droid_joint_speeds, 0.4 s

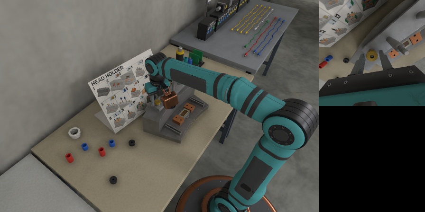R joints -25 -7 108 0 78 -161, 536 219 163, 0 0 -100, 11 -99 0, 41. Base. Camera -211 488 949, 65 -24 -72, -35 -94 1

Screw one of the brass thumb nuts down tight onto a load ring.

[0.00, 0.00, 0.00, 0.00, 0.00, 0.08, 0.99, 0.000, 0.000, 0.000]
